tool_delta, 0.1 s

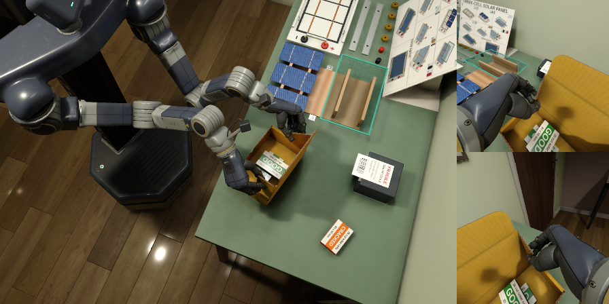R 88 1015 319, 70 71 -5, -7 0 -100, 4, tips 15 38 123, 22 61 128, 4 53 124, -12 48 122, -28 49 109. L 190 1016 462, 26 72 -65, -92 0 -38, 10, tips 17 -37 124, 21 -68 127, 4 -56 125, -12 -51 122, -28 -53 109. Base. Camera 1967, 0 93 38, 100 1 0

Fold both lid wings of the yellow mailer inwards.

R501494504502499499496t502513495i498480493m500496498r500500500l500500500 L502504504498500502490t500486495i499519495m500505498r500500500l500500500
